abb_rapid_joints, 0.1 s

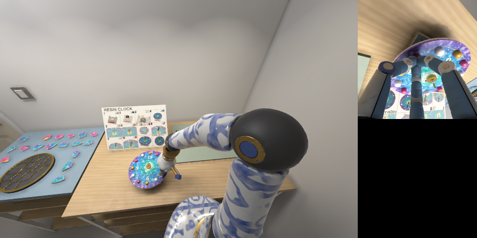R joints 26 9 54 136 11 31 -73, 339 195 93, 4 27 -96, -3 96 27, 0, tips 0 -8 147, 7 2 145, -7 1 146. Torso joints 530. Base. Camera 22 140 705, 77 -8 -64, -10 -99 0
MoveAbsJ [25.8,8.6,54.1,135.6,11.3,30.5,-73.5], vmax, fine, tool0;
g_MoveTo 0.0;
Set_thumb [0.0,-8.2,147.4];
Set_index [6.8,1.7,145.2];
Set_middle [-6.5,1.4,145.6];
Set_torso [529.9];
Set_base [0.0,0.0,0.0];

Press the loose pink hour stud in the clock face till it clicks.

MoveAbsJ [26.6,10.3,55.0,138.1,11.3,24.9,-74.1], vmax, fine, tool0;
Set_thumb [0.0,-0.7,144.0];
Set_index [-2.5,-1.2,142.3];
Set_middle [2.6,-1.2,142.2];
Set_torso [528.1];
Set_base [0.0,0.2,0.0];
